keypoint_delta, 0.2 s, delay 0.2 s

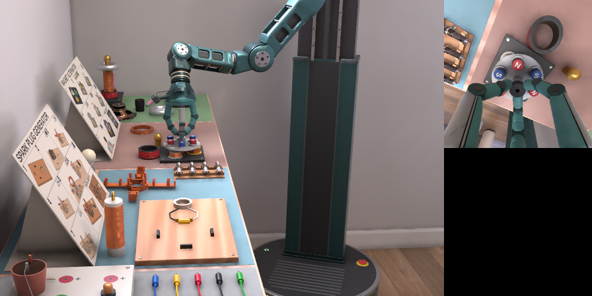R -124 588 1935, 0 100 0, -11 0 99, 23, tips 0 -20 152, 16 9 151, -17 10 152. Base. Camera 1470, 0 31 95, 100 -1 0

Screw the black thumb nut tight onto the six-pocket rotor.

R501499500474501523521501477t500528483i467481474m534480473 B500500500
